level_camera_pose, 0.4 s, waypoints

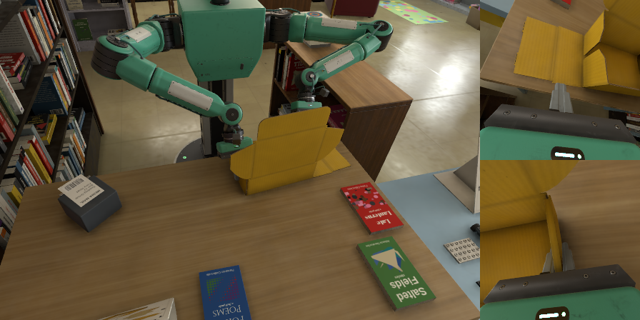R 16 724 717, 16 88 -44, -94 0 -35, 9. L 272 709 931, 3 75 -66, -93 -22 -29, 0. Base. Camera 750, 2 67 74, 100 -3 0
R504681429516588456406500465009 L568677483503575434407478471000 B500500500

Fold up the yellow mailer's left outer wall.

R504681429528586457407513466000 L566680485506572431409476467003
